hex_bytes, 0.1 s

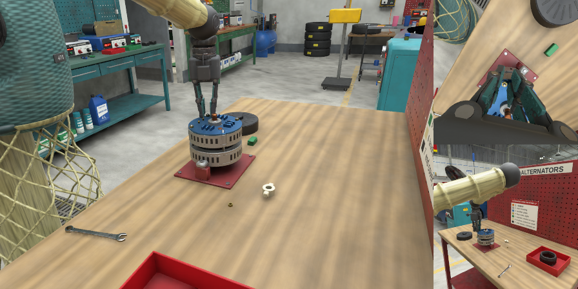R -37 274 827, 0 100 -1, 100 0 -7, 17. Camera 424, -2 42 91, 100 4 0

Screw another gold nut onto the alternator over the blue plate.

7FC7E58007F8801579D80
